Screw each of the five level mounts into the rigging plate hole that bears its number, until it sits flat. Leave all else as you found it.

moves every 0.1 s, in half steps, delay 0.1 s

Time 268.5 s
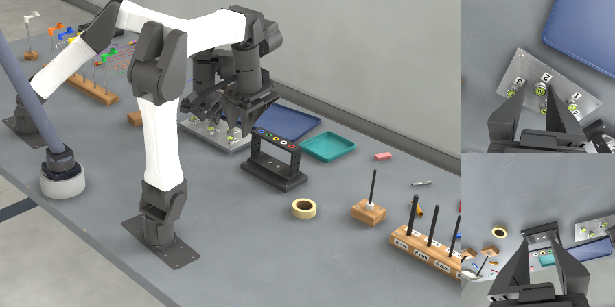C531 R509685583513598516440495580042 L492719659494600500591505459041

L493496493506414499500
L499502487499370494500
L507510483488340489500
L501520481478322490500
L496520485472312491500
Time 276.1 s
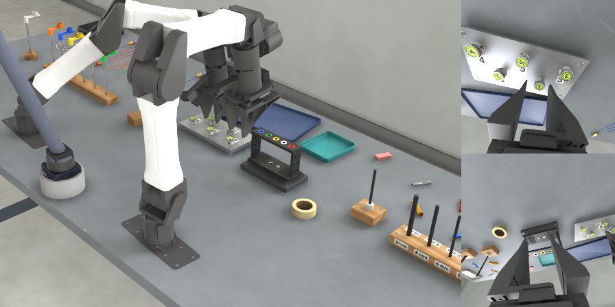C531 R509685583513598516440495580042 L493716658509599505421504561041

L512474503475300512500
L513476509483308511500
L507478500492350509500
L505478489501402503500
L502476487
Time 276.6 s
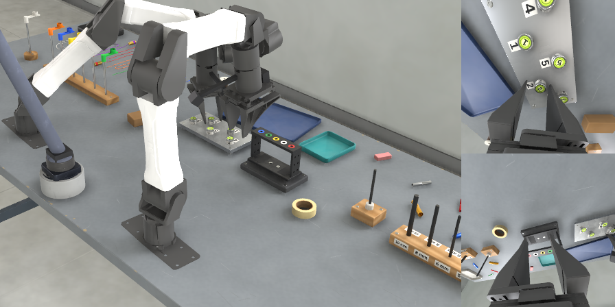C531 R509685583513598516440495580042 L494718658499600498407498463041

L503472488505470496500
hold
hold
L507472497503494492476
hold
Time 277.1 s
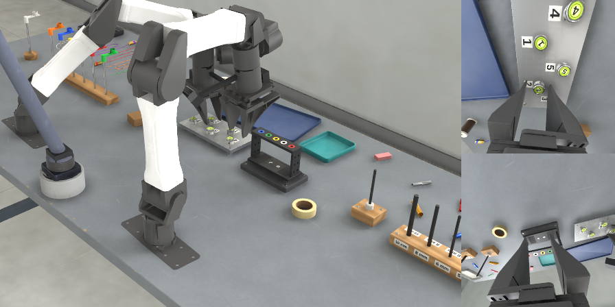C531 R509685583513598516440495580042 L493718657496600498418496443041

hold
hold
L508476503503504492500
L497492505498538496496
L486508507494578498500
L491512513496618492500
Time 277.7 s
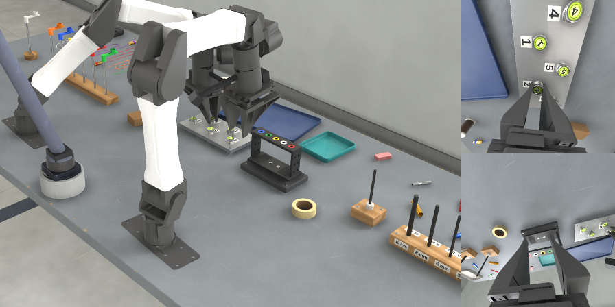C531 R509685583513598516440495580042 L493718657495600498418495443019

L496514517500646486500
L502514518510662485500
L503516517520672484500
L504516515522678486505
L506516516522680486500
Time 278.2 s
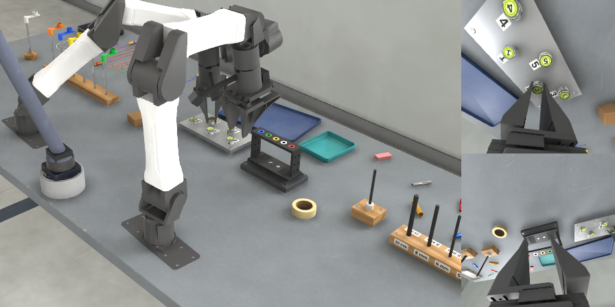C531 R509685583513598516440495580042 L492718657501600499401501510020

L511516512517680482500
L522512507509680479500
L521518504506680480500
L517518504503680485500
L501512503501680491500
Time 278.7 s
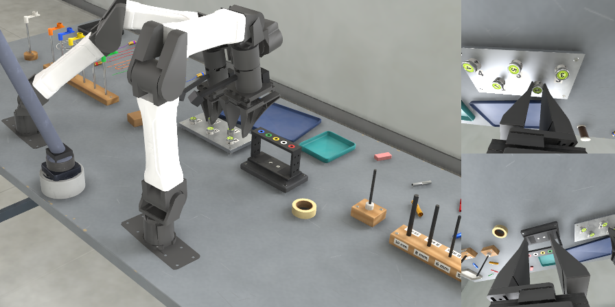C531 R509685583513598516440495580042 L492718657511599500453505588020

L487502501499680497500
L493492500502678497500
L499484502508678496500
L506478509514678497500
L507476514523678501500
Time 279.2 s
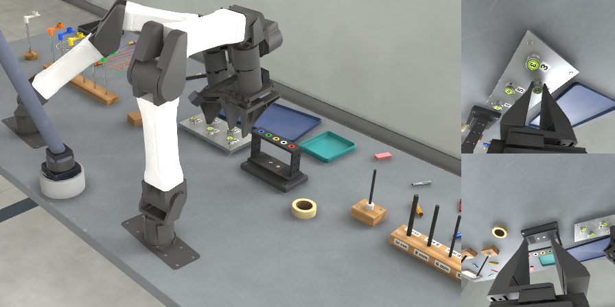C531 R509685583513598516440495580042 L492718658511599491544504590019

L508476513528680504500
L510478507530682506500
L507482497525684509500
L502488489516678513500
L493490493504638512500
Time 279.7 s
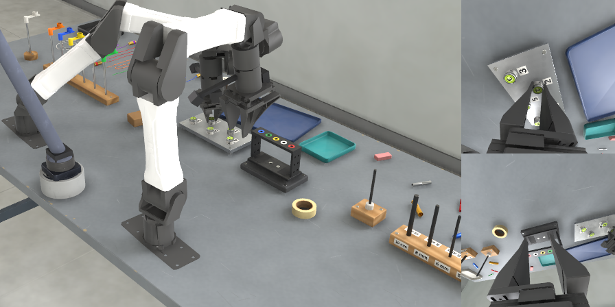C531 R509685583513598516440495580042 L493717659502600496599499514020

L485488497494592508521
L486486500492552504500
L487482501492528502500
hold
L497476501495500497500
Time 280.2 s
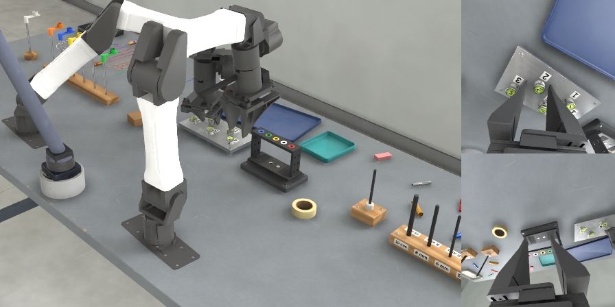C531 R509685583513598516440495580042 L492719659493600498592506460041

L498490499503460495500
L501504496507414493500
L502508489499370490500
L509508489488338489500
L512512486480322487500
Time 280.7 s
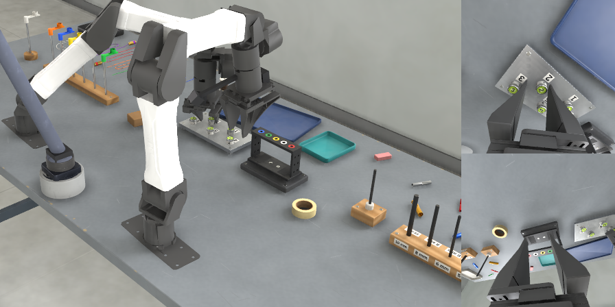C531 R509685583513598516440495580042 L491718659495600498598505481041

L513512492477312487500
L513508502483306486500
L516508513491302489500
L521508509495302489500
L519510503498304492500
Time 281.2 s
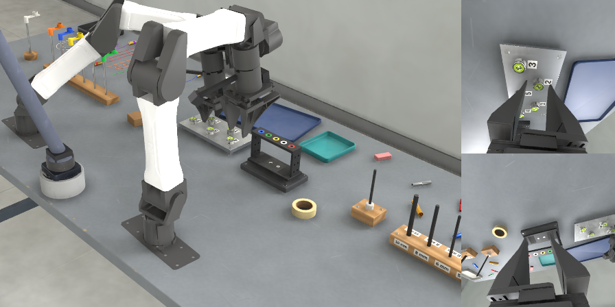C531 R509685583513598516440495580042 L491717659508599492570500572041

L508510498501304498500
L495510497501304506500
L494498498498304506500
L496484499495304504500
L498480499491304506500
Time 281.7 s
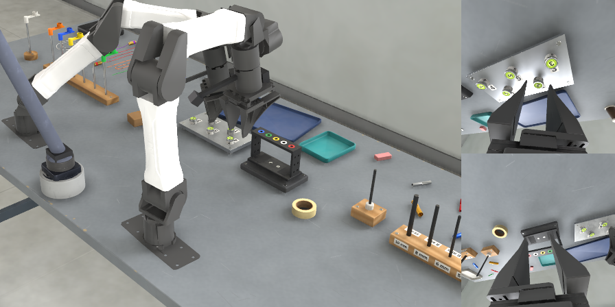C531 R509685583513598516440495580042 L492715658513599502473502596041

L501482496484306509500
L503480495476304511500
L503482495470304516500
L502484504473300515500
L511480509482308512500
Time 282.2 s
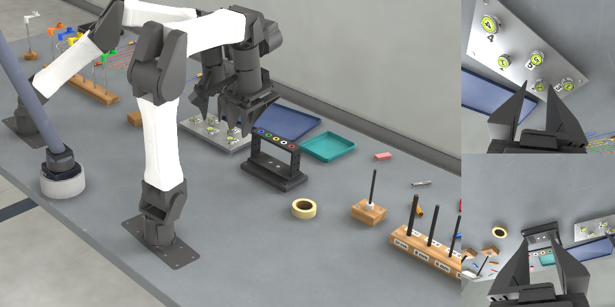C531 R509685583513598516440495580042 L493717657504600503403504524041

L508476503493350507500
L507474490502402501500
L505472489504444498500
hold
hold
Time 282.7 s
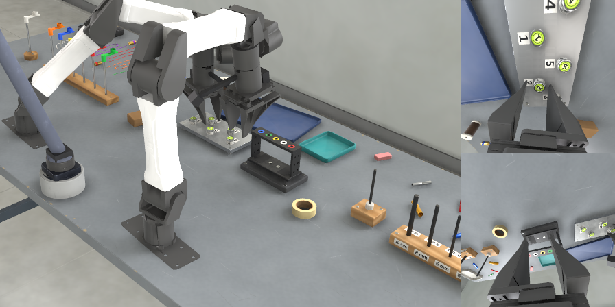C531 R509685583513598516440495580042 L493718658496600498415495447041

L509472494
L507472497503494492476
hold
hold
hold
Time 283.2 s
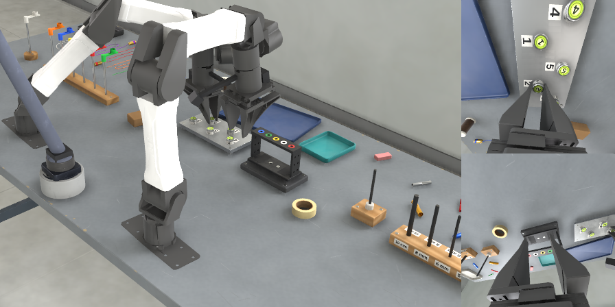C531 R509685583513598516440495580042 L493718657495600498418495442020

L507476500503506492500
L495490504498538496496
L481504507493580500500
L479510513493618496500
L482510512496646492500
L493512514508662488500
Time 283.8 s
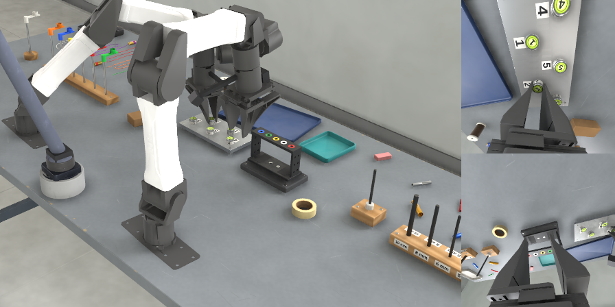C531 R509685583513598516440495580042 L492718657496600498408496460019

L503514514517674485500
L504514512522678486500
L506514513522680486500
L511514509516680484505
L516514506509680482500
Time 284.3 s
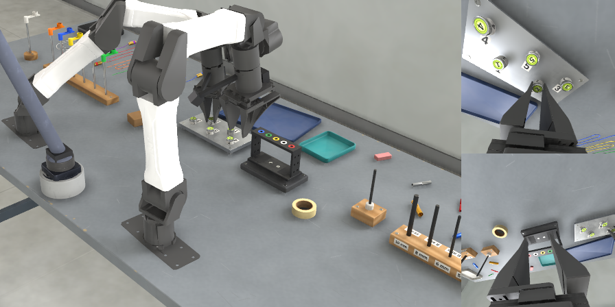C531 R509685583513598516440495580042 L492718657505600502412503547020

L519514503505680482500
L515514503503680485500
L499506502500680493500
L486494500499680497500
L489486502502680497500
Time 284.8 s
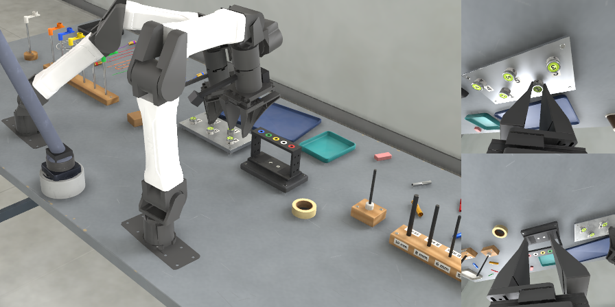C531 R509685583513598516440495580042 L493718657513599496489505599020

L493482503507680497500
L498482511516678501500
L503480517524678504500
L504480515527680506500
L506480509529682507500
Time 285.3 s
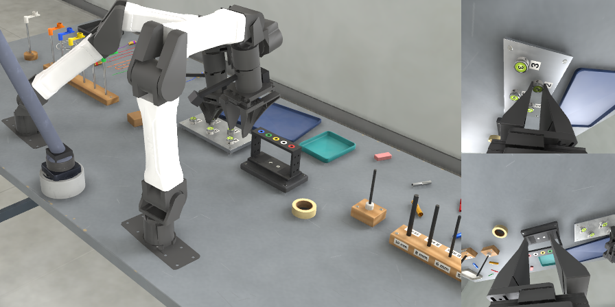C531 R509685583513598516440495580042 L492718658507599489575502567020

L507484500523684508500
L503488492515676510500
L493492496505636511500
L487490501496590509521
L486490503494552506500
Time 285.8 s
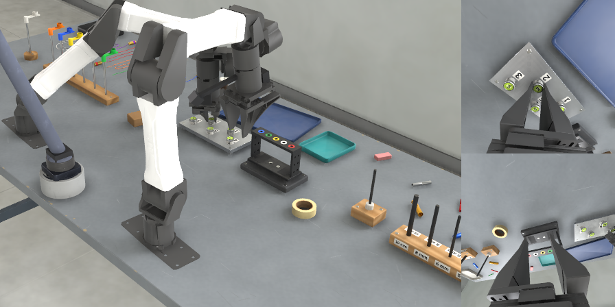C531 R509685583513598516440495580042 L493718658497600498598502479020

L491484503
hold
L493478503497502498500
L495488504504466498500
L494500501508424496500
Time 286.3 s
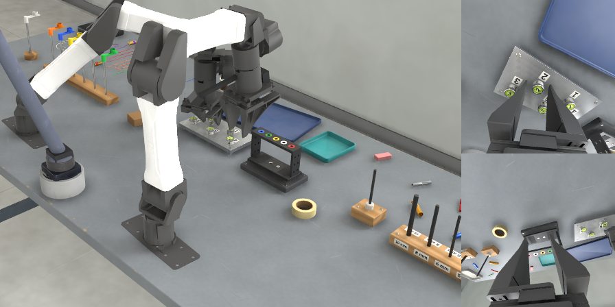C531 R509685583513598516440495580042 L492720659493600498591505459041

L499504497501382491500
L507506493491352489500
L511510491483336489500
L512512489479328488500
L511510495481324489500
